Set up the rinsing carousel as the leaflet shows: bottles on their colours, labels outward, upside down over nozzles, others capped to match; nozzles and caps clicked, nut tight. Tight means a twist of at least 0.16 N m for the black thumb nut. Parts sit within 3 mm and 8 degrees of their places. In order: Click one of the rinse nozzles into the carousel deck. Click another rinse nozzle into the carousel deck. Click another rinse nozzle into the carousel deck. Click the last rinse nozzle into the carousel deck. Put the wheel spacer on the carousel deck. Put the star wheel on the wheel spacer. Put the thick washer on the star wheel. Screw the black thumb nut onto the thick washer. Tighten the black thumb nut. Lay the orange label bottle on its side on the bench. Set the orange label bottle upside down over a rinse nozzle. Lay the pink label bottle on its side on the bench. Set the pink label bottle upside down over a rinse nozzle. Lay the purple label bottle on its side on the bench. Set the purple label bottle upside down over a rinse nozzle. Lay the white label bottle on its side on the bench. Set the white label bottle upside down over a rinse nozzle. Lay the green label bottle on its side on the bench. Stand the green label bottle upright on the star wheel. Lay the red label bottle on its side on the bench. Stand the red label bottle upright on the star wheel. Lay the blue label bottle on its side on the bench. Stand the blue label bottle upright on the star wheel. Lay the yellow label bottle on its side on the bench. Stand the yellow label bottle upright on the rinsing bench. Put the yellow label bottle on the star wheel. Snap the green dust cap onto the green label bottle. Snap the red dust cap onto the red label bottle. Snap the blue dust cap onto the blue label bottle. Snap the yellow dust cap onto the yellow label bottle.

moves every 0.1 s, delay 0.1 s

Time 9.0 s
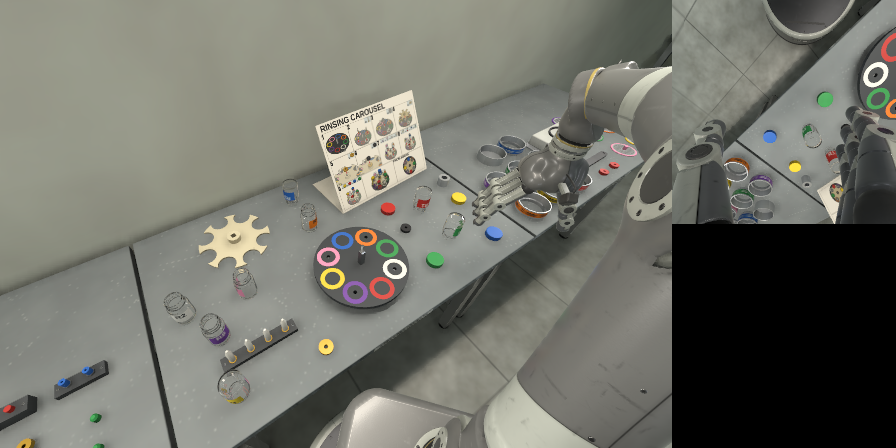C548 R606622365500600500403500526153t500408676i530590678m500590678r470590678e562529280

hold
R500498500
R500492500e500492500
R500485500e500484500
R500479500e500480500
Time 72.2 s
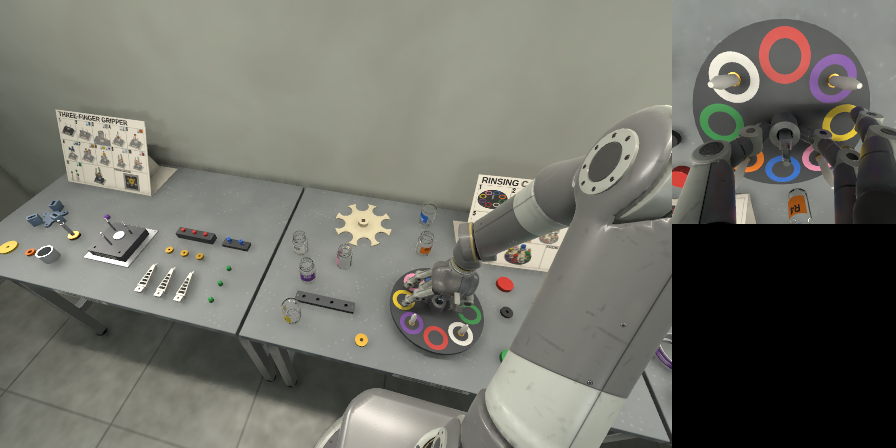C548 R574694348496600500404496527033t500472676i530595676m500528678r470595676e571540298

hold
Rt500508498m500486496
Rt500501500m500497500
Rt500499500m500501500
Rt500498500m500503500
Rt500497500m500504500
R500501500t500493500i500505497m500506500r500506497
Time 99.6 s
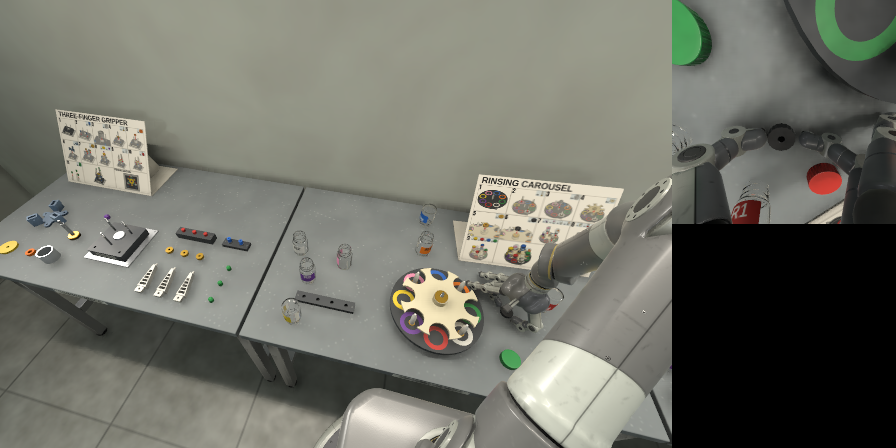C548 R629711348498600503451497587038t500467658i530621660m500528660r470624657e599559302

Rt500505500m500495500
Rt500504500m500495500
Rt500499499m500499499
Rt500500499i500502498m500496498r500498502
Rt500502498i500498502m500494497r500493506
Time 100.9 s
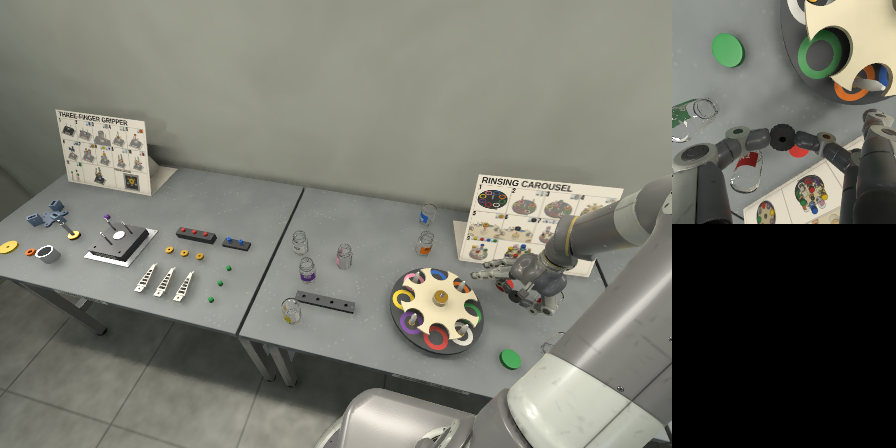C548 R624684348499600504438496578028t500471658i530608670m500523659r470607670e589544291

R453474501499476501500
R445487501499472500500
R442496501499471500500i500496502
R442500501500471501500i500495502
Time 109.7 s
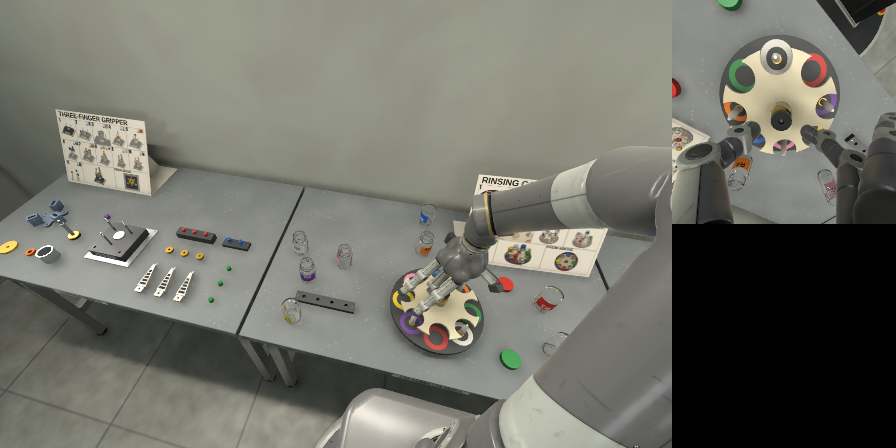C548 R574672348496600500409496459052t500457676i530622659m500533678r470622660e571531280

Rt500503500i500503497m500499500r500503497
Rt500502500i500503498m500498500
Rt500505499i500501499m500495499r500501499
R500500500499494499500t500501500i500503497m500501500r500504497
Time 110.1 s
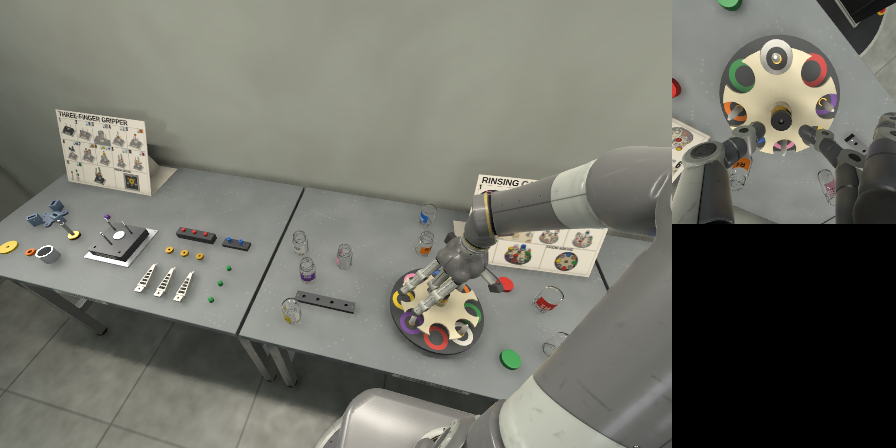C548 R574672348496600500409496459044t500463676i530623659m500530678r470621660e571531280

R501500501499485498500t500502500m500503500r500505496
R501507501499486498500m500504501r500504496
R500518500
R500521500500499500500r500501499
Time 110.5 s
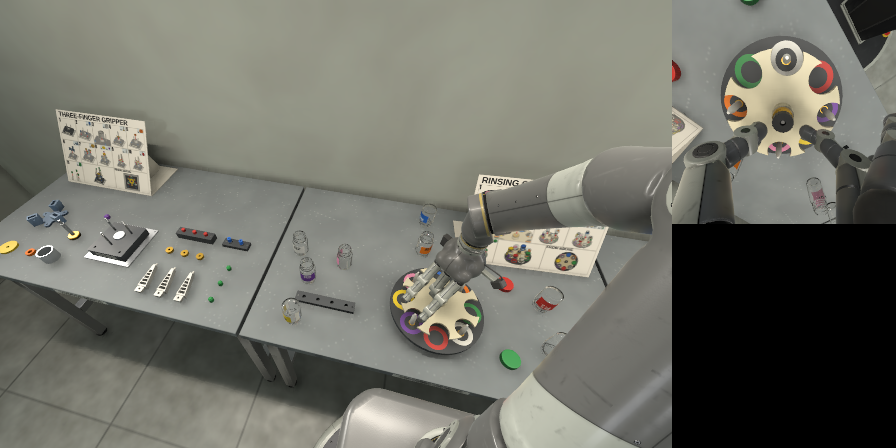C548 R574674348498600499417498445043t500465675i530625657m500532678r470623658e572532282

R500516500
R500509499r500503497
R500504499500500500500r500503497
R500502500r500503497
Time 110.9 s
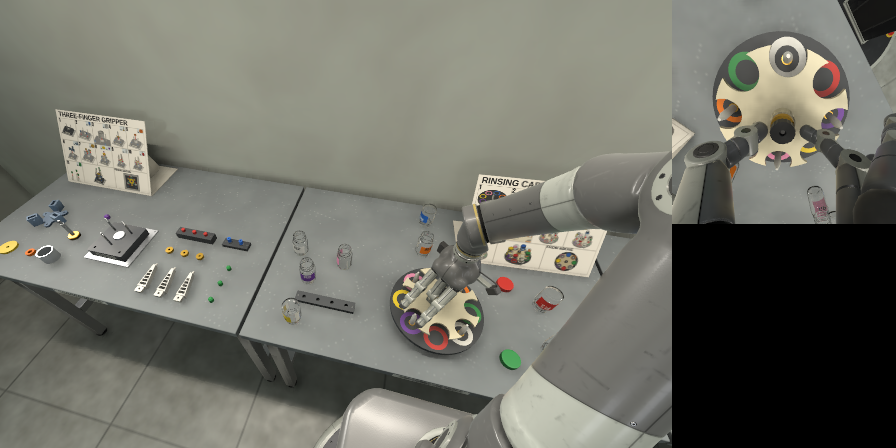C548 R574681348498600499417497444043t500466675i530625657m500532678r470622659e575535287

Rr500505496
hold
Rr500503497
hold
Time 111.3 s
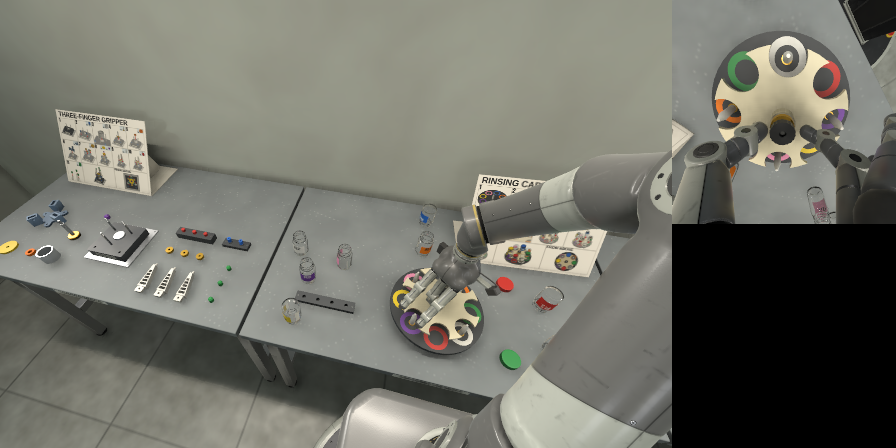C548 R574681348498600499417497444043t500466675i530625657m500532678r470625657e576535287

hold
Rt500504500m500495500
hold
Rt500504500m500495500
Rt500504500m500495500
Rt500504500m500495500
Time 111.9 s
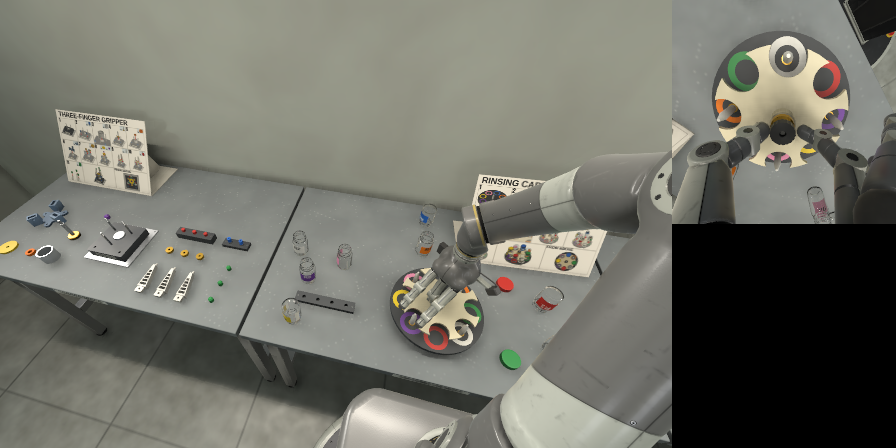C548 R574681348498600499417497444036t500469675i530625657m500528678r470625656e576535287

Rt500501500m500495500
Rt500499500m500495500
Rt500502500i500499501m500496499r500499501
Rt500506499i500494505m500492497r500494505
Rt500510497i500493506m500488495r500493506
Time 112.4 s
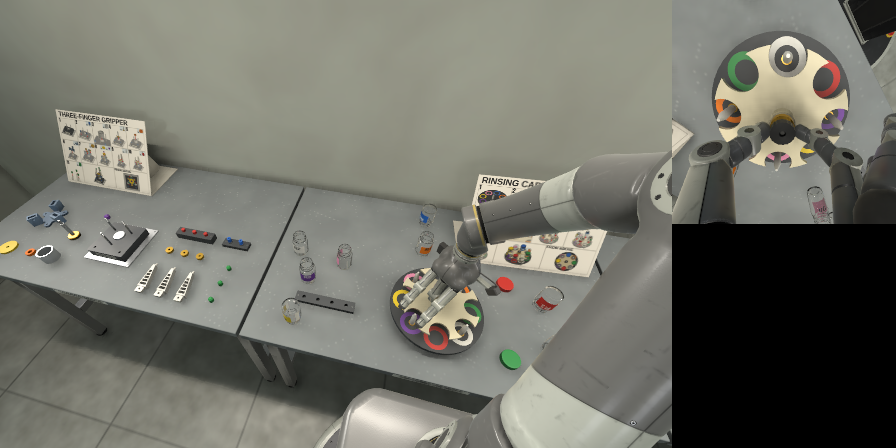C548 R574681348498600499417497444030t500470676i530624657m500523678r470625657e576535287

R500500500500503500500i500493506r500493506
R500500500500517500500t500510498i500492506m500487496r500492506
R500499500500532500500t500509498i500492506r500492506
R500499500500544500500i500492506r500492506
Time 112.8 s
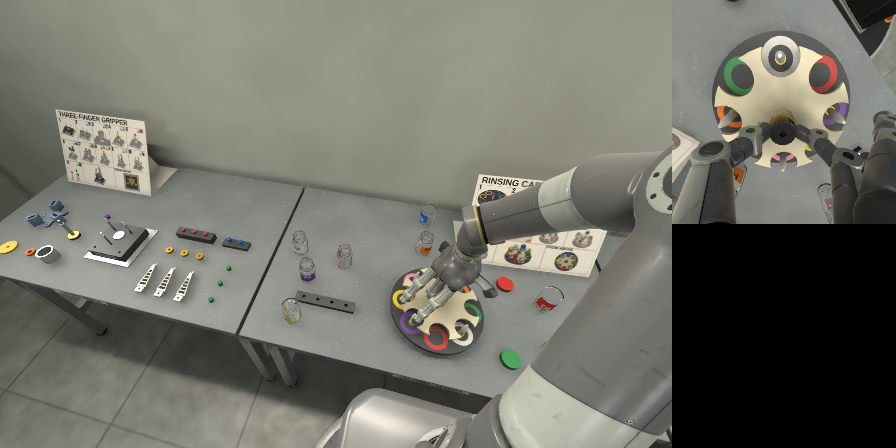C548 R574681348498600499408497460028t500472676i530615664m500523678r470616664e575535287

R500500499500552500500i500492505r500492505
R500500499500555500500i500492505r500492505
R500500499500555500500i500492505r500492505
R500500499500553500500i500492505r500492505
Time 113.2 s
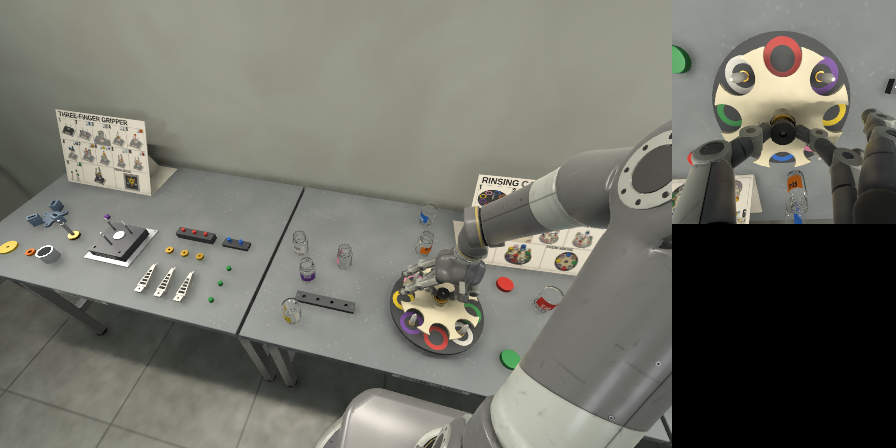C548 R574681348498600501408497538028t500472676i530606671m500523678r470606671e569534288

R500499499500552500500
R500500499500552500500
R499500499500552500500
R499500499500552501500
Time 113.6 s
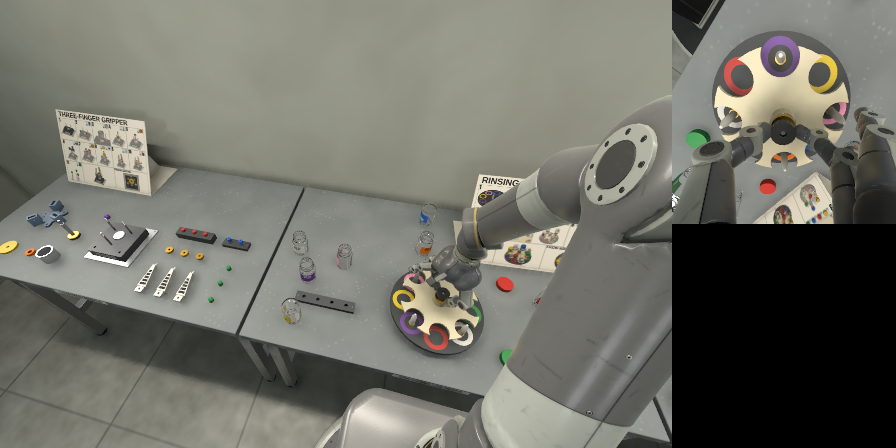C548 R574681349499600503464497593028t500472676i530599675m500523678r470600675e562533289

R499500499500552501500
R499500499500553500500
R498500499500552500500
R498500499500552500500
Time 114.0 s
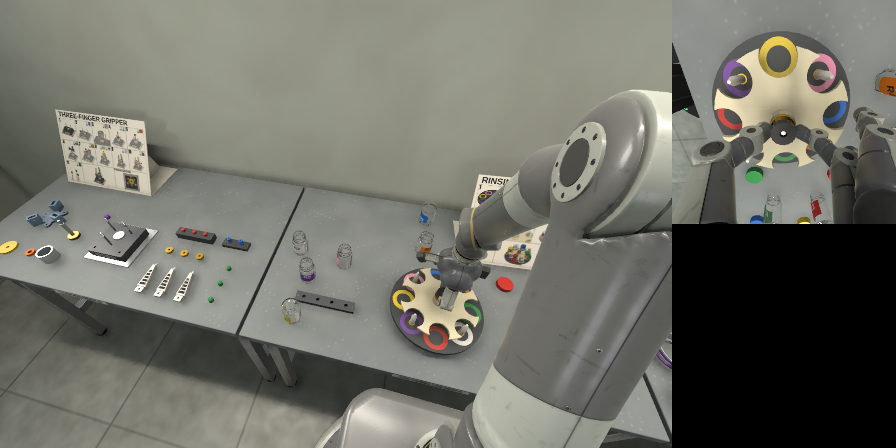C548 R574681348501600503543497590028t500472676i530599675m500523678r470599675e556532291

R499500499499552500500
R499500499499553500500
R498500500500554500500
R498500500500554500500
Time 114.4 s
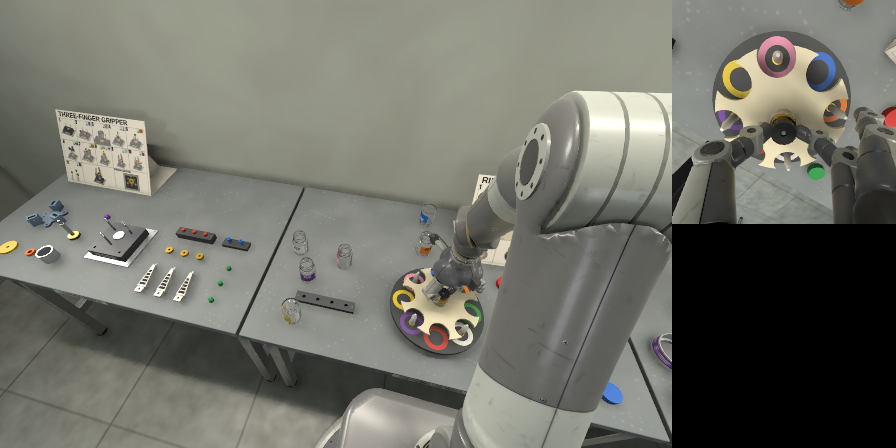C548 R574681348503600501595497530028t500473676i530599675m500524678r470599675e550533293

R499500500500554500500
R499500500500555500500
R499500500500555500500
R499500500500555500500
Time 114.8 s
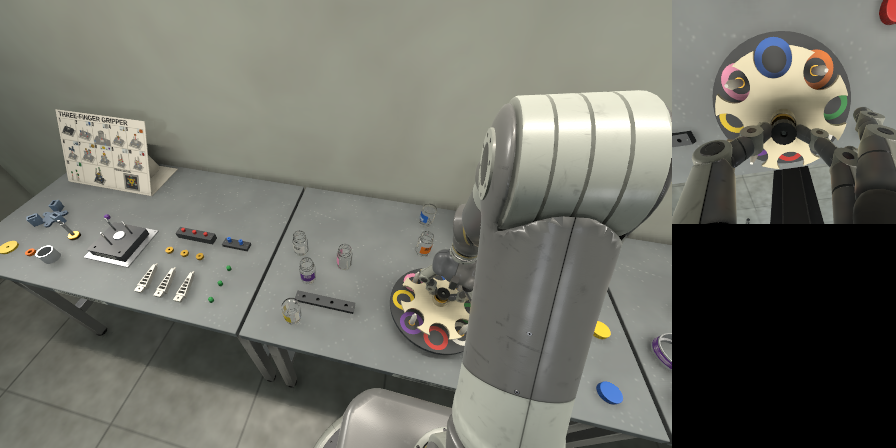C548 R574681348502600499585497448028t500473676i530599675m500524678r470599675e543534296

R499500500500555500500
R499500500500552500500
R500500500500547500500
R500499500500532500500
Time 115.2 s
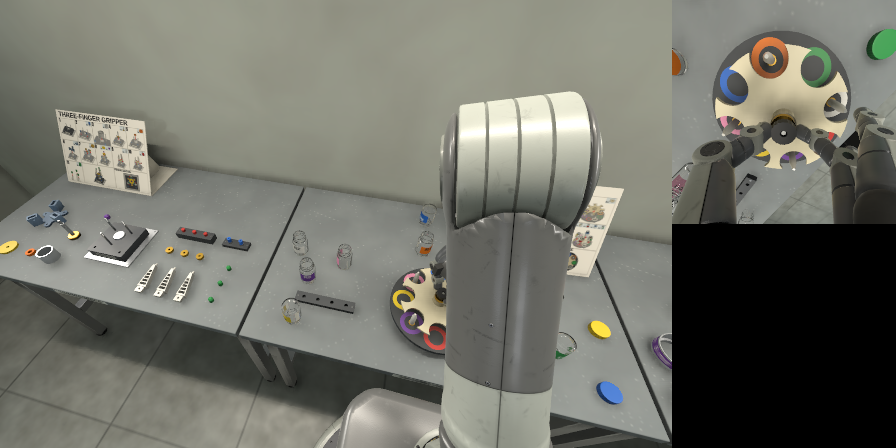C548 R574681348501600497520497402028t500473676i530599675m500524678r470599675e535537299

R500499500500513500500
R500500500
hold
Rt500507498i500500499m500486495
Rt500503499m500493498
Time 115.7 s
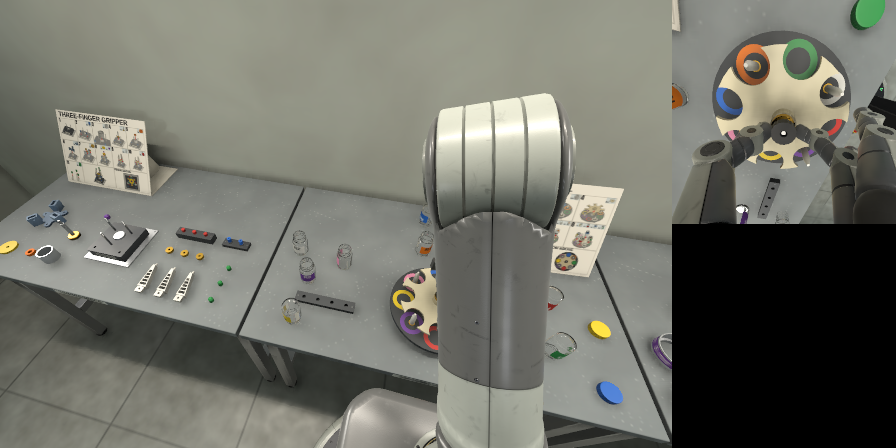C548 R574681348500600497500497400028t500473676i530599675m500524678r470599675e533538300

Rt500499500i500501500m500501500
Rt500498500i500501500m500502500
Rt500497500m500503500
Rt500496500m500503500
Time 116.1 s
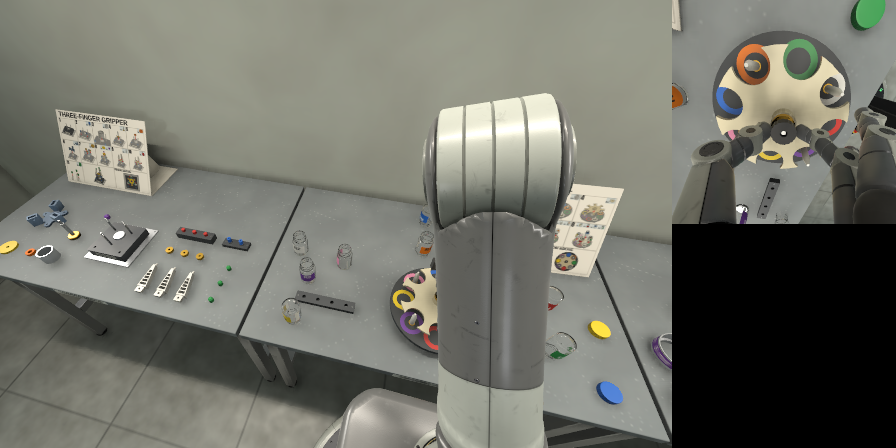C548 R574681348500600497500497400031t500471676i530600675m500525679r470599675e533538300

Rt500494500i500508495m500507500r500508495
Rt500497500i500515491m500505500r500514491
Rt500498500i500516490r500515490
Ri500514490r500516489
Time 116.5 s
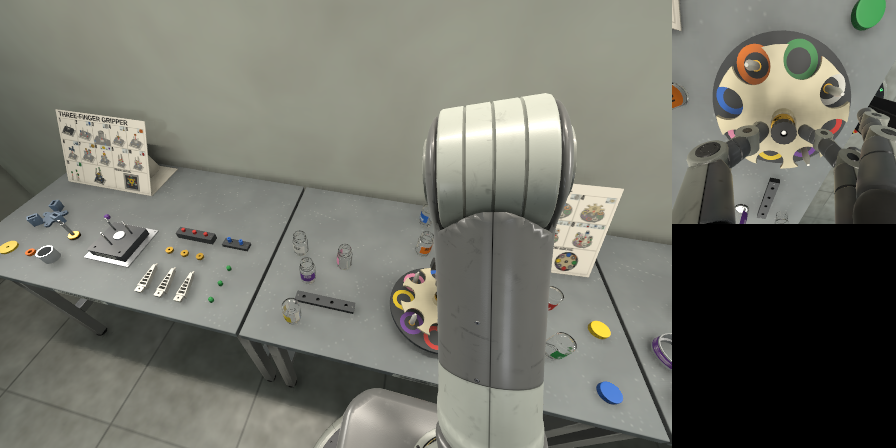C548 R574681348500600497500497400041t500467676i530606671m500531679r470605671e533538300

Ri500511491r500513490
R500500500500491500500i500508493
R500500500500476500500i500508493r500504496
R500500499500463500500i500505496r500505496
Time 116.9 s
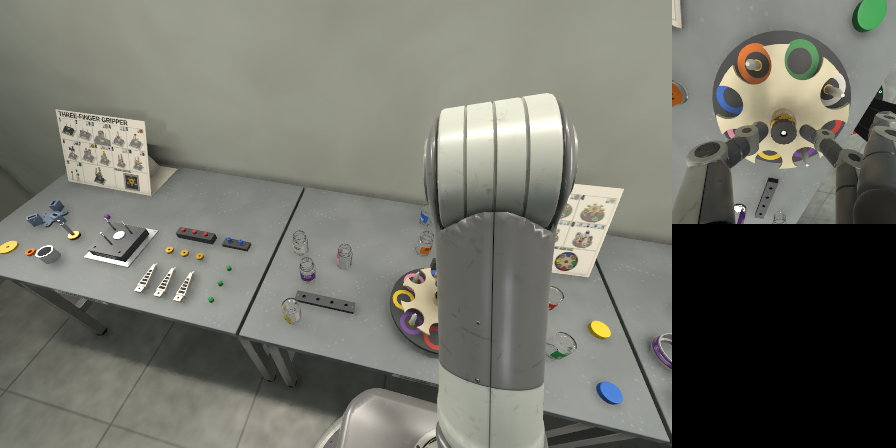C548 R574681348500600497506497400042t500466676i530619662m500532679r470621660e533537300

R500499499500453500500i500505496
R500499500500447500500
R500500500500446500500r500501499
R500500500500447500500
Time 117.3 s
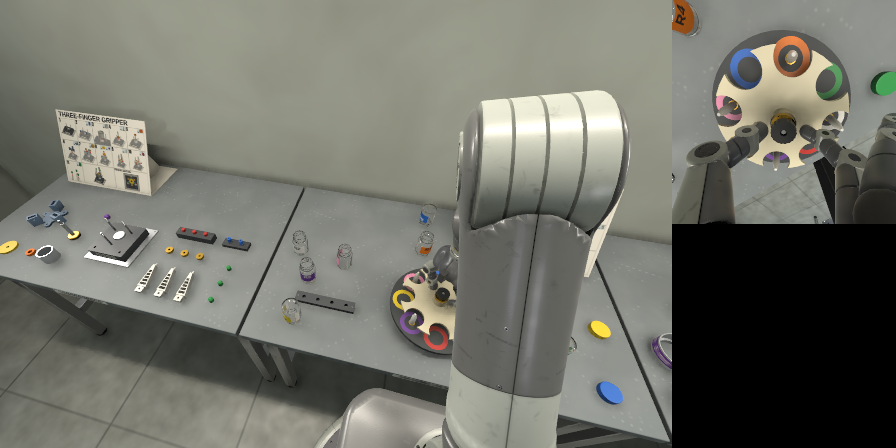C548 R574681348502600498568497427042t500466676i530624658m500532679r470625657e539535297

R500500500500447500500i500502498
R500499500500447500500
R500500500500447500500
R500500499500447501500
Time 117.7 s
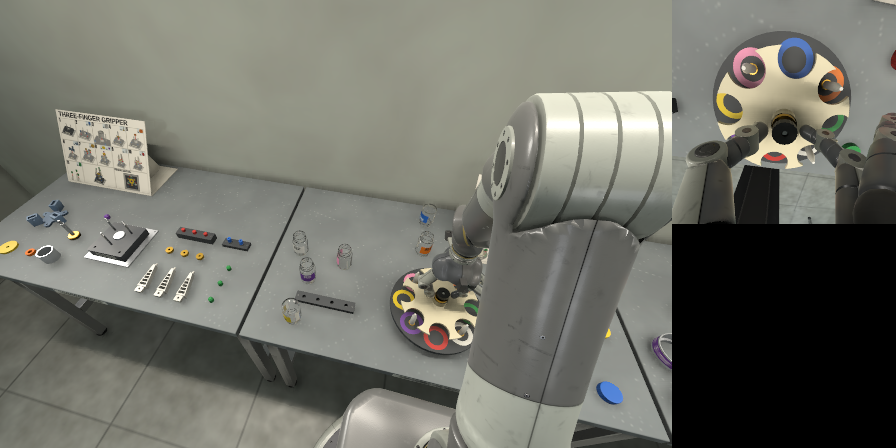C548 R574681348503600500600497501042t500466676i530623659m500532679r470625657e546533294

R500500500500447500500
R501499500500447500500
R500500500499447500500
R500500500500447500500
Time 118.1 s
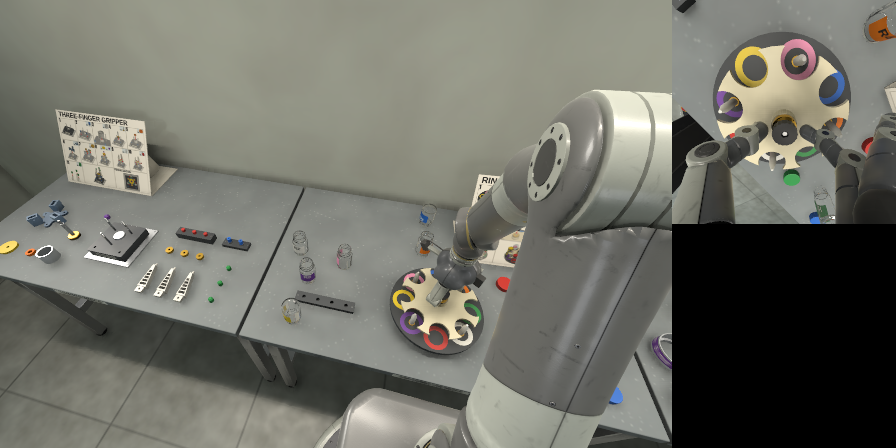C548 R574681348502600502566497575042t500466676i530623659m500532679r470625657e553532292

R500500500500447500500
R501500499500447500500
R501500500500447500500
R500500500499447500500
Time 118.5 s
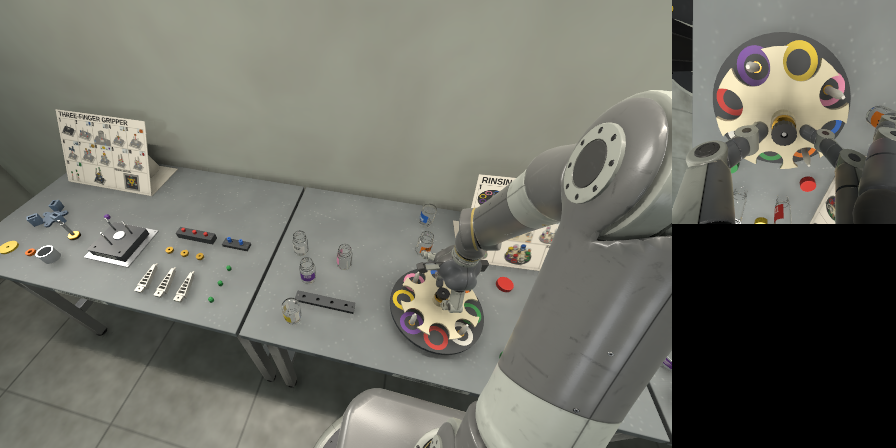C548 R574681348500600503490497599042t500466676i530623659m500532679r470625657e559532290

R500500500499447500500
R500500500500447501500
R501500500500447501500
R501500500500447500500
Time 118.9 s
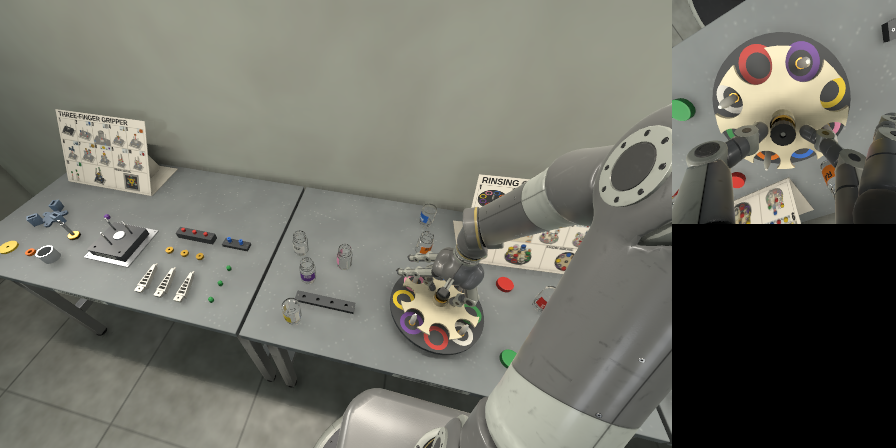C548 R574681348498600502420497559042t500466676i530623659m500532679r470625657e566533288

R500500501500447500500
R500500500500450500500
R500500500500454500500
R500500501500468500500
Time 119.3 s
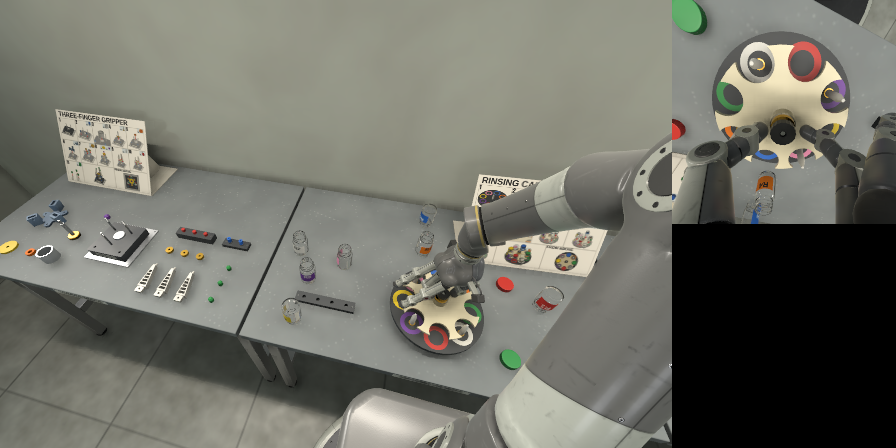C548 R574681348497600499402497482042t500466676i530623659m500532679r470625657e573534287

R500500500500487500500
hold
hold
Rt500501500i500502498m500498500
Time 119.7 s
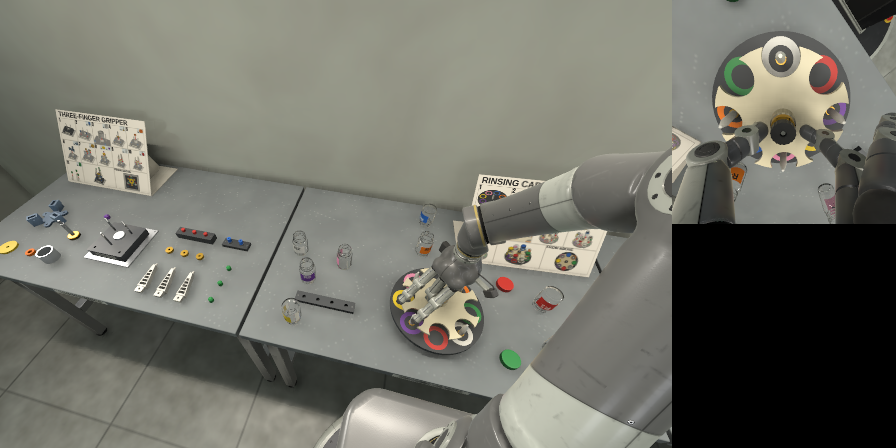C548 R574681348498600499411497454042t500466676i530623659m500532679r470625657e575535287

Rt500505500m500494500
hold
Rt500505500m500494500
Rt500505500m500494499
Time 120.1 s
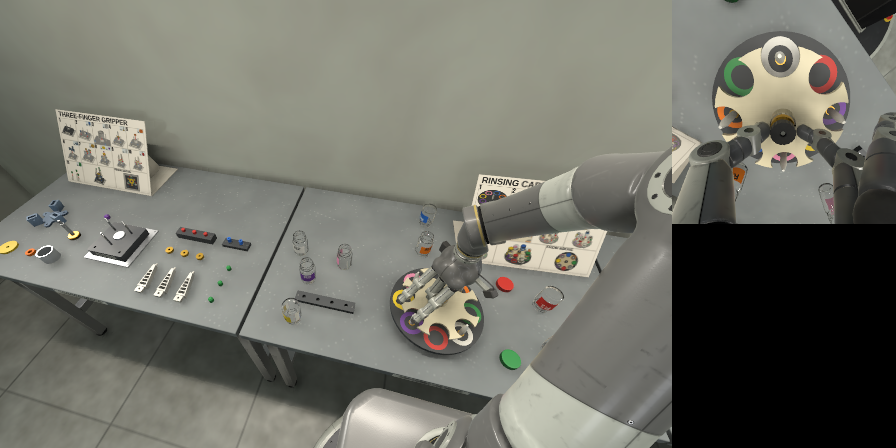C548 R574681348498600499411497455034t500470676i530622659m500527679r470625657e575535287

Rt500501500m500494500
Rm500498499
Rt500504499i500502498m500493498r500498502
Rt500508498i500498502m500489496r500494505
Rt500510497i500494505m500486495r500493506
Ri500491507r500493506
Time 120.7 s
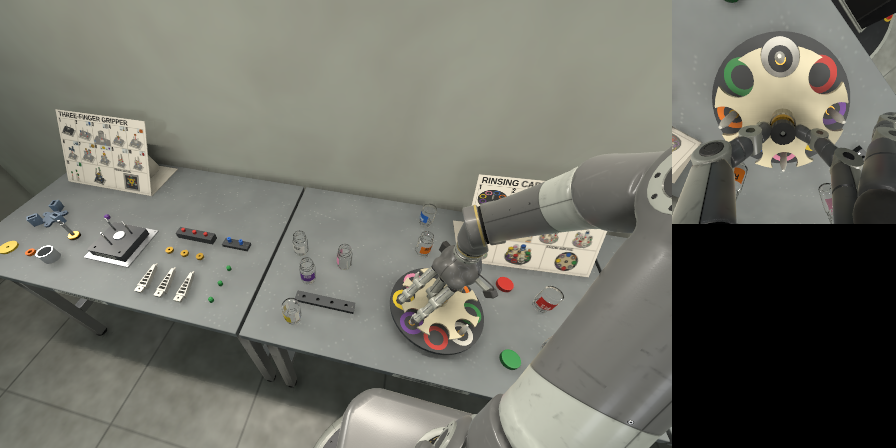C548 R574681348498600499411497455029t500471676i530621660m500524678r470623659e575535287

R500500500500509500500t500510497i500491507m500486495r500492506
R500500500500524500500i500494504r500492506
R500500500500539500500i500497502r500492506
R500500500500549500500r500492505
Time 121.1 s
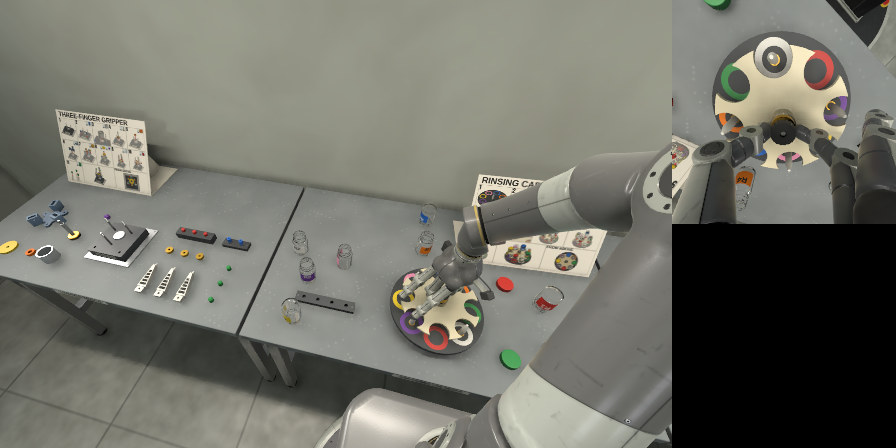C548 R574681348497600499404497471028t500472676i530610669m500523678r470613666e574535287

R500499500500553500500i500496502
R500499499500555500500r500497502
R500500499500555500500i500496502r500496502
R499500499500553500500i500495503r500495503
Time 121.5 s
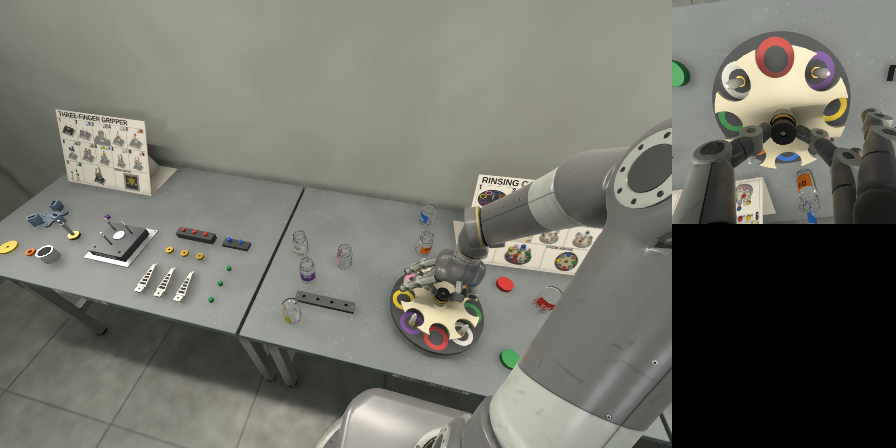C548 R574681348498600501413497549028t500472676i530606671m500523678r470606671e567533288

R500500499500552500500i500494503r500497502
R500500499500552500500r500497501
R499500499500552500500
R499500499500552500500i500497501r500499500
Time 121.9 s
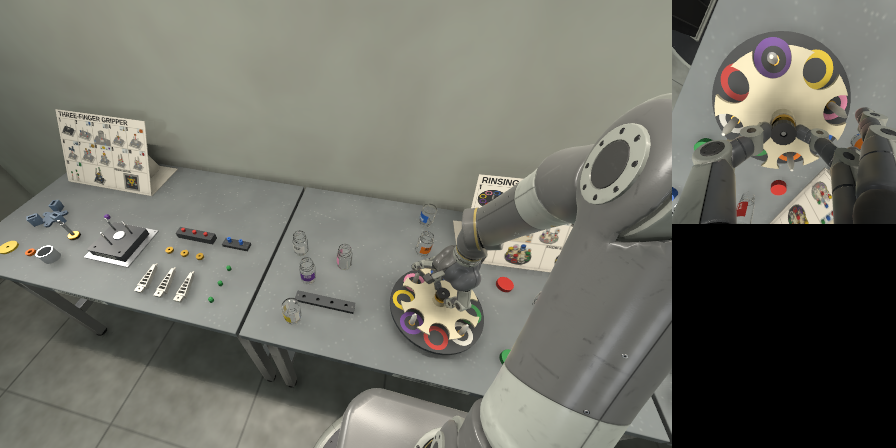C548 R574681348500600503476497597028t500473676i530600674m500524678r470602673e561533289

R499500499500552500500i500497501r500497501
R499500499500552500500i500497501r500496502
R499500499500553500500
R499500500500554500500i500498501r500496502
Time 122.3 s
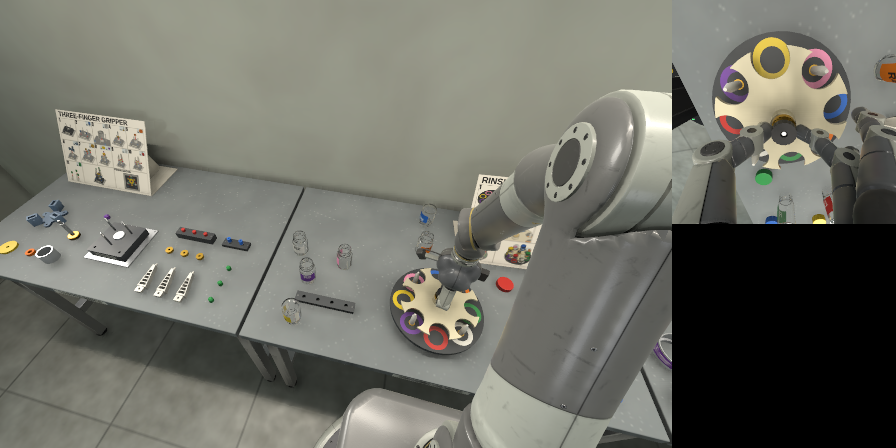C548 R574681348502600502554497584028t500473676i530596676m500524678r470598675e554532291

R499500500500554500500
R499500499500554500500
R499500499500555500500
R499500500500555500500
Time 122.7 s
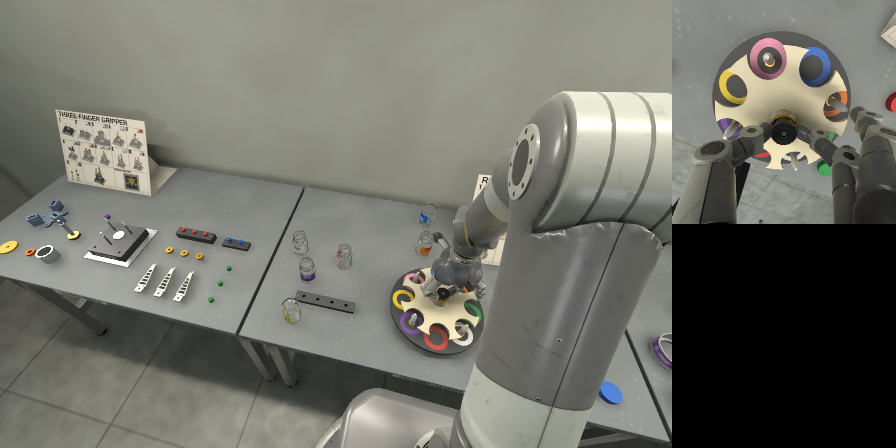C548 R574681348503600501599497516028t500473676i530594676m500524678r470595676e547533294

R499500500500555500500
R499500499500555500500
R499500499500554500500
R499500500500554500500
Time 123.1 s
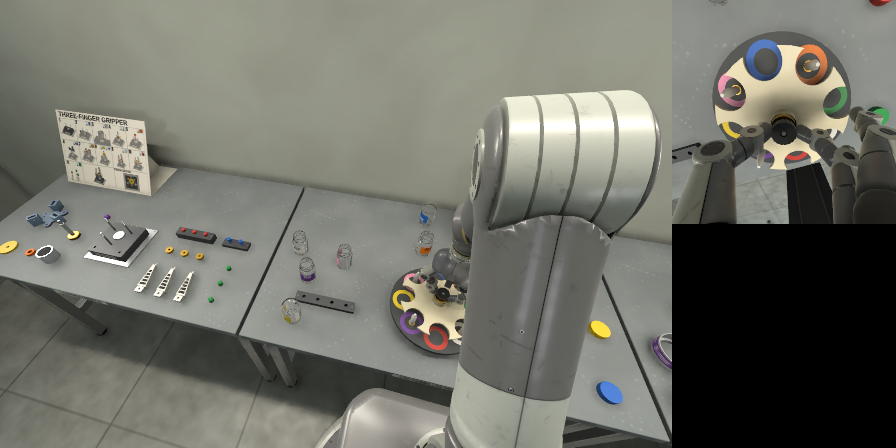C548 R574681348502600499577497436028t500473676i530594677m500524678r470595677e540535297

R499500500500553500500
R499500500500549500500
R499500500500540500500
R499500500500521500500
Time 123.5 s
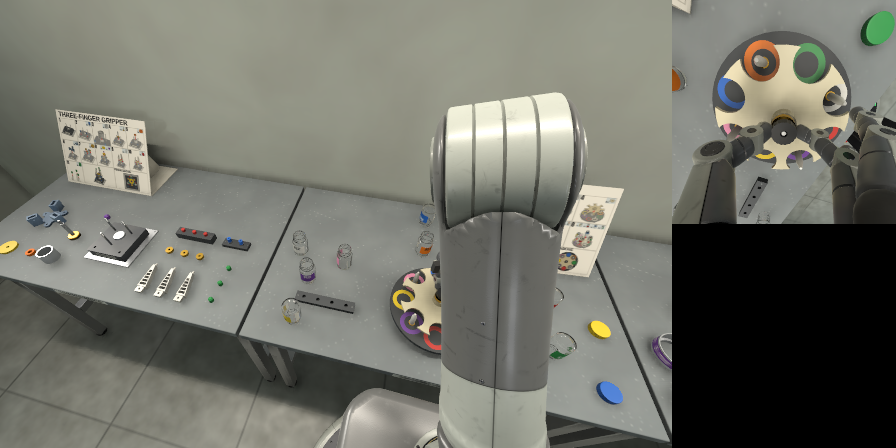C548 R574681348501600497506497400028t500473676i530594677m500524678r470595677e533538300

hold
R499500500500500500500
hold
hold
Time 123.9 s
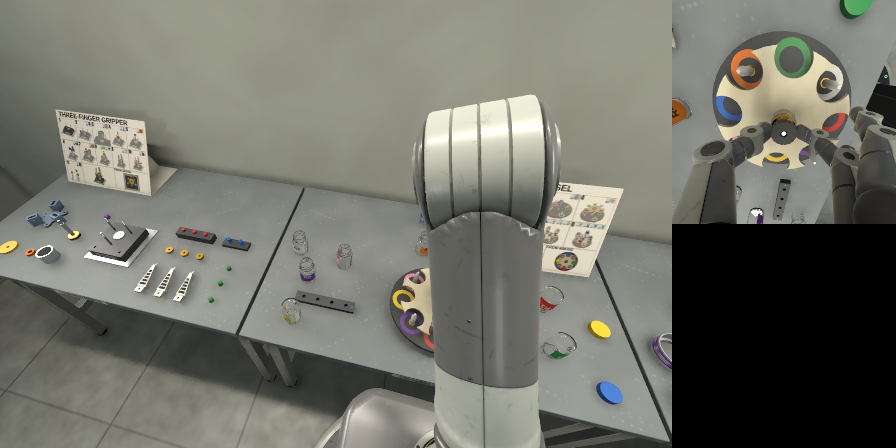C548 R574681348500600497487497401028t500473676i530594677m500524678r470595677e531538301

Rt500505498m500490497
Rt500501500m500498500
Rt500499500m500501500
Rt500498500m500502500
Rt500497500m500503500
R500500499t500495500i500504498m500506500r500504498
Rt500495500i500516491r500516491
Rt500497500i500520489r500523486
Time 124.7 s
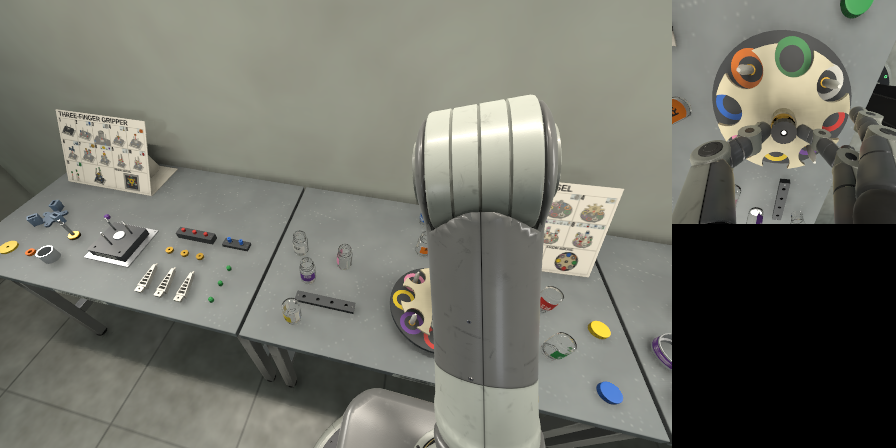C548 R574681348500600497487497401035t500470676i530595676m500528679r470595676e531538301

Ri500520488r500522486
Ri500516489r500515489
R500500500500495500500i500511491r500508493
R500500500500482500500r500504496
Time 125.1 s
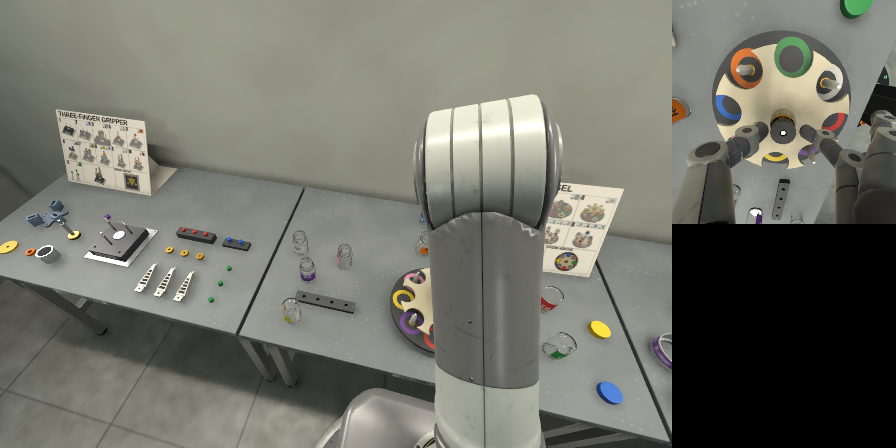C548 R574681348500600497487497401042t500467676i530617663m500532679r470620661e531538301

R500500500500467500500i500503497r500505496
R500500500500455501500i500504496r500505496
R500500500500448500500r500505496
R500499500500446500500
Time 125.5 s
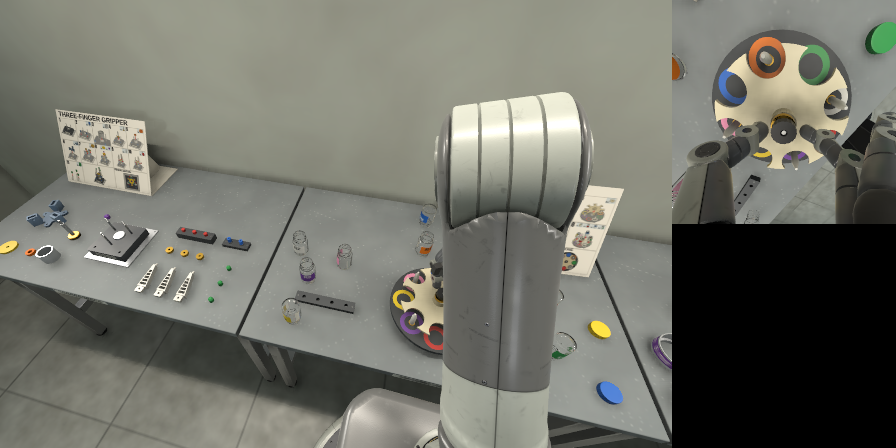C548 R574682348501600498534497406042t500467676i530621660m500532679r470623659e536537299

R500499500500445500500
R500499500500445500500
R500500500500446500500
R500500499500446500500
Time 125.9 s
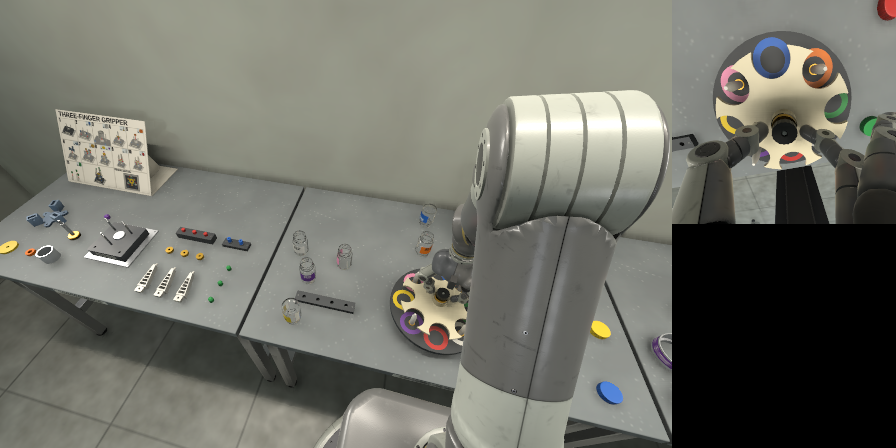C548 R574681348503600499593497464042t500467676i530621660m500532679r470625657e543534296

R500500499500445500500
R500500499500445500500
R500500500500446500500
R500500500499447500500
